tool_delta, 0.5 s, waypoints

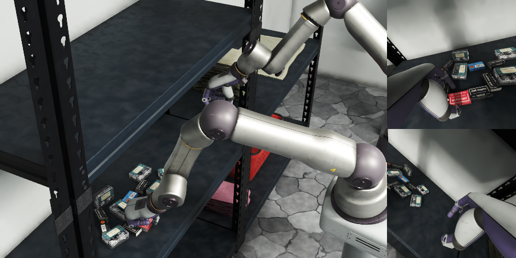R 87 996 1611, 0 100 0, -94 0 33, 22, tips 16 20 137, 25 82 138, 5 36 98, -11 30 88. L -150 1182 1247, 9 95 31, 99 -4 -16, 20, tips 17 -22 137, 25 -80 138, 6 -36 99, -11 -30 88. Camera 1811, 0 56 83, 100 0 0

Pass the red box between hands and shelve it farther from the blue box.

R500500500500500500501t500500500i500500500m500500499r500500499 L494499518500500500501t500500500i500500500m500500501r500500500
